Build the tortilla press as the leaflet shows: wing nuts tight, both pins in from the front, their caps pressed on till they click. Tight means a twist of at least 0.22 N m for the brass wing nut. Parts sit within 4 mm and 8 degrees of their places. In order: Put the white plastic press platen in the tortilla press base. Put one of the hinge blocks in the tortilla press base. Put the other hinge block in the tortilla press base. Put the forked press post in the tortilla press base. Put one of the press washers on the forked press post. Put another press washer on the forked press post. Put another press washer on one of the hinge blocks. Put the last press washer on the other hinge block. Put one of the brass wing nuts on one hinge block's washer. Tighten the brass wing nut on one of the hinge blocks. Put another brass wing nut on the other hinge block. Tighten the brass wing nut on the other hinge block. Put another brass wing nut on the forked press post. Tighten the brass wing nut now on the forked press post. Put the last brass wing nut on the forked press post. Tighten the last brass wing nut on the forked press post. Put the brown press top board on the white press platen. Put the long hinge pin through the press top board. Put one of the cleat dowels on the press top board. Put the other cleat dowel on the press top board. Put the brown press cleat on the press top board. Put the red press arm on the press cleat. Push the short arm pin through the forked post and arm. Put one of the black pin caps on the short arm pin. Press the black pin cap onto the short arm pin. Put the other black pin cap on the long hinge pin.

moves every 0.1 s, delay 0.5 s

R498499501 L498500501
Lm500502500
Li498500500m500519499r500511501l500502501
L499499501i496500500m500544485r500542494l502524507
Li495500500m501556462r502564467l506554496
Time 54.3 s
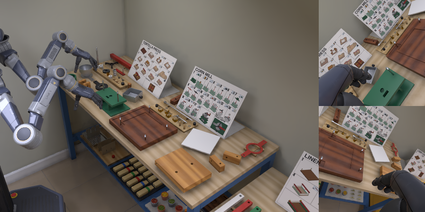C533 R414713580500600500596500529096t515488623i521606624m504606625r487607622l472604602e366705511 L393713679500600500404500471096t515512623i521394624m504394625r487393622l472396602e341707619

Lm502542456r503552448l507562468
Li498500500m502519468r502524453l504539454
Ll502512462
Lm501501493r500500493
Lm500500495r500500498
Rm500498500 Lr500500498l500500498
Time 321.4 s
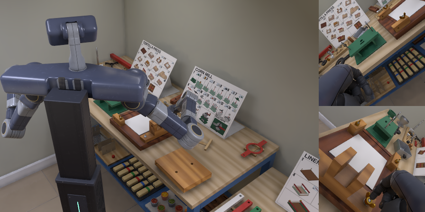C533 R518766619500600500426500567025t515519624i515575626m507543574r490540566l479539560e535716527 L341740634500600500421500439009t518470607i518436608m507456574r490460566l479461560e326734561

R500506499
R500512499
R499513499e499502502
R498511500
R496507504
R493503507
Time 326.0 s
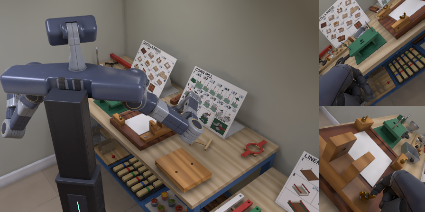C533 R521772626500600500421500561028t515519624i515581625m507543574r490540566l479539559e536716536 L341740634500600500421500439009t518470607i518436608m507456574r490460566l479461560e326734561

hold
hold
R499499495
R499499491
R497500490i501498500
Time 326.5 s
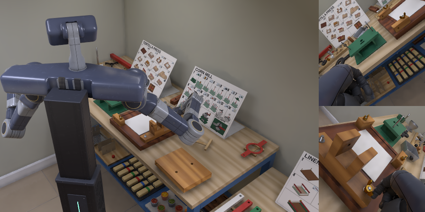C533 R524772623500600500421500562026t515519624i514576625m507543574r490540566l479539559e536716533 L341740634500600500421500439009t518470607i518436608m507456574r490460566l479461560e326734561

R494500491
R491500493i501500501
R490500496i501502501
R490500499
R489500501i501504500e501499502
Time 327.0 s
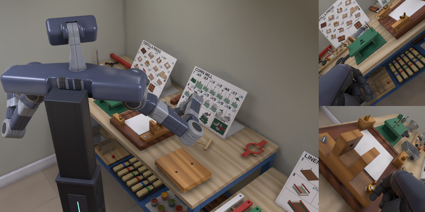C533 R524772620500600500421500562024t515519624i515572625m507543574r490540566l479539559e535717531 L341740635500600500421500439009t518470607i518436608m507456574r490460566l479461560e326734561

R489500503i500505500
R491500505i500506500
R492500508i500507501
R494500509i499507501
R497500510i499507501
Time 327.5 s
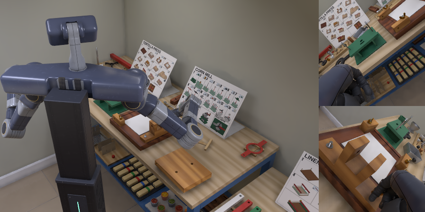C533 R520772618500600500421500562023t515519624i516570625m507543574r490540566l479539559e534718529 L341740634500600500421500439009t518470607i518436608m507456574r490460566l479461560e326734561

R501499510
R504499509
R505499507i499504500
R508499505
R509499503i498501499
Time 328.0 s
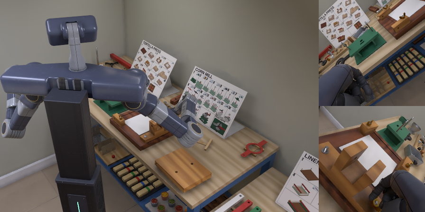C533 R516772622500600500421500561025t515519624i516574626m507543574r490540566l479539559e535718533 L341740634500600500421500439009t518470607i518436608m507456574r490460566l479461560e326734561

R510500500i498499499
R511500497i498497499
R511499495i499496500
R510499493i500495500
R509500491i501493500
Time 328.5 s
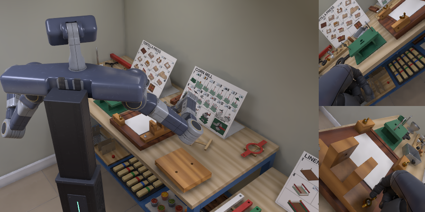C533 R518772626500600500421500561027t515519624i516579626m507543574r490540566l479539559e536717537 L341740634500600500421500439009t518470607i518436608m507456574r490460566l479461560e326734561

R507500490i501492499e501497492
R503500489i501491499
R501500488i501491499
R497500488i502492500
R495500490
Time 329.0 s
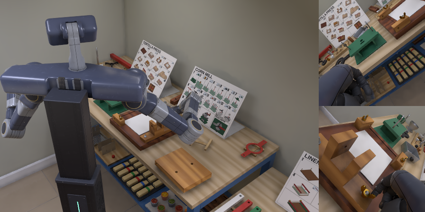C533 R522772625500600500421500561028t515519624i514581625m507543574r490540566l479539559e535717535 L341740634500600500421500439009t518470607i518436608m507456574r490460566l479461560e326734561

R492500492
R490500494
R489500498i501501500
R489500501i500503500
R489500503i500505501
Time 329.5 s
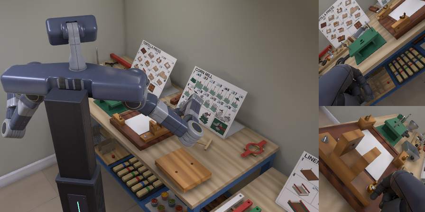C533 R523772620500600500421500562024t515519624i514572625m507543574r490540566l479539559e535717530 L341740634500600500421500439009t518470607i518436608m507456574r490460566l479461560e326734561

R490500505i500507501
R492500507i500508501
R494500508i500508501
R497500509i499509501
R499500509i499509501
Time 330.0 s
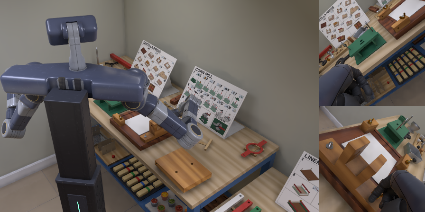C533 R519772619500600500421500562022t515519624i516568624m507543574r490540566l479539559e534718529 L341740634500600500421500439009t518470607i518436608m507456574r490460566l479461560e326734561

R500498503i498509500
R499496496e502497496
R500492495i498507500
R501489496
R501487497i500497500
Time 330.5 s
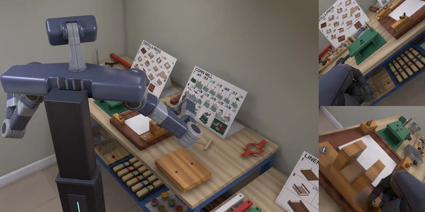C533 R516773622500600500421500561024t515519624i516572626m507543574r490540566l479539559e534718534 L341740634500600500421500439009t518470607i518436608m507456574r490460566l479461560e326734561

R501488499i501495500
R501492499i501495500
hold
hold
Ri500499500
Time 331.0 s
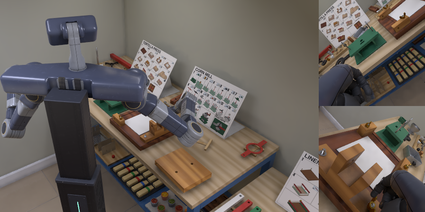C533 R515769622500600500421500562028t515519624i514581626m507543574r490540566l479539559e535717531 L341740634500600500421500439009t518470607i518436608m507456574r490460566l479461560e326734561

R500499499500499500500t500503501i500495500
R500497500500495501500t500511500i500487500
R500495500501490501500t500511500
R500494500501485502500t500506499i500494499
R500493501500482502500t501517495i502483494m500500498r500501498l500501498
R500493503500481502500t500501500i500498500m499500500r500501500l500501500e508489523
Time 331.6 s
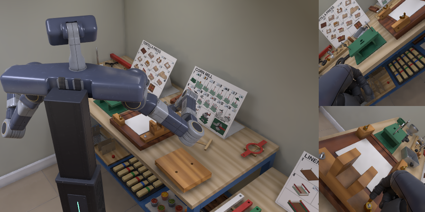C533 R516767621500600500421500561025t515519624i515575626m507543574r490540566l479539559e536716532 L341740634500600500421500439009t518470607i518436608m507456574r490460566l479461560e326734561

R499494504500481503500t501509498i502489497m500500498r500500498l500500499e507488524
R499495505500481503500t502515494i503484493m500500497r500500497l500500498
R499496505500482503500t500497501i499506501m500500501r500500501l500500501
R499499506500482503500t499492503
R499502506500481502500m500500502r500500502l500500502
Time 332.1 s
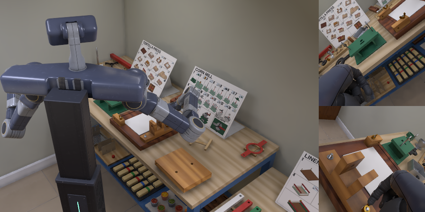C533 R516764622497600500408497540000t516535622i516556623m507543573r490540565l479539559e539712540 L341740634500600500421500439009t518470607i518436608m507456574r490460566l479461560e326734561

R499504505499481502500m500500501
R499506504499481502500
R499506503499482502500
R499506501499482502500e493491528
R499505500499485501500
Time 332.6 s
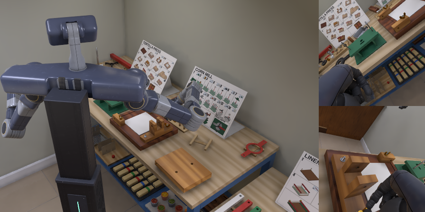C533 R515762626492600499401492506003t515534624i516560624m506543574r490540566l479539559e539708555 L341740634500600500421500439009t518470607i518436608m507456574r490460566l479461560e326734561

R500504500499489501500
R500502500
R500500499500498500500
hold
hold
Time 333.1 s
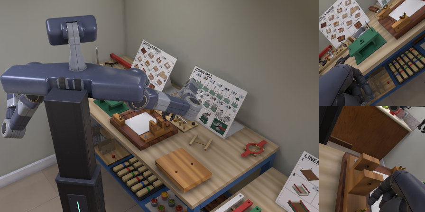C533 R515766628489599493405487472007t515531625i515562625m506543575r490540566l478539560e536705570 L341740634500600500421500439009t518470607i518436608m507456574r490460566l479461560e327734561

R499506499500501499500
R498512498500503499500
R498512498499505500500
R499509498499507500500
R499505499499513499500
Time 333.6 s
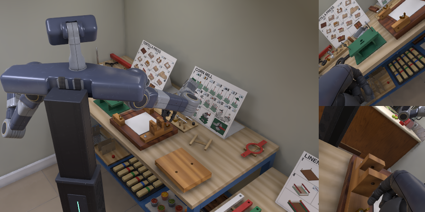C533 R515767628489599492408486464007t515531625i515562625m506543575r490540566l478539560e535704572 L341740634500600500421500439009t518470607i518436608m507456574r490460566l479461560e327734561

R500501499498519498500
R500499498498522498500e507506478
R500499499498523498500
R500499499498523498500
R500500500498522498500i500499501
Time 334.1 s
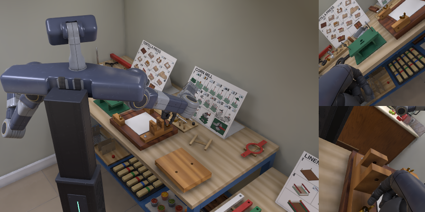C533 R514771627489599491405487471007t515531625i515562625m506543575r490540566l478539560e534707571 L341740634500600500421500439009t518470607i518436608m507456574r490460566l479461560e327734561

R500500500498522498500e502506478
R500499500498522498500i499499500
R500500500498523498500t503502500
R501500500498523498500t503503499
R501500500498522498500t504503499e499504479
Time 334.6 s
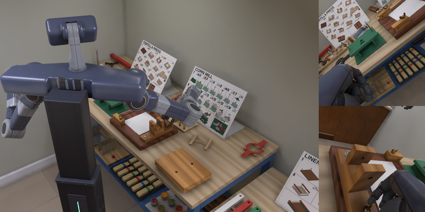C533 R514772627489599491402491515008t513530625i516563625m506543575r490540566l478539560e537712556 L341740634500600500421500439009t518470607i518436608m507456574r490460566l479461560e326734561

R501500500498522498500
R501500500498523498500t505504499
R501500500498523498500i498500500
R502500500497523498500t506505499i498500500e498502483
R502500500497523498500t507506499
